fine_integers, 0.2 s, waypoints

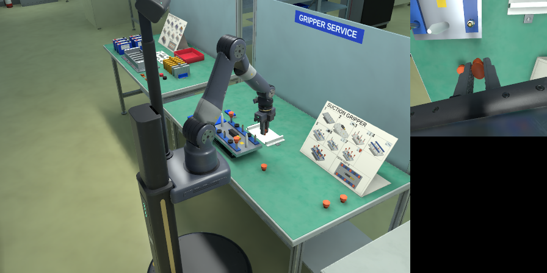R 456 76 166, 0 0 -100, 96 26 0, 19. Base. Camera -483 -1179 1140, 37 76 -54, 88 -46 -5
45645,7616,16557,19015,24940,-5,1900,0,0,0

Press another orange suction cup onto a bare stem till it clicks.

44667,11992,17107,19043,24989,53,10,-5,-13,0
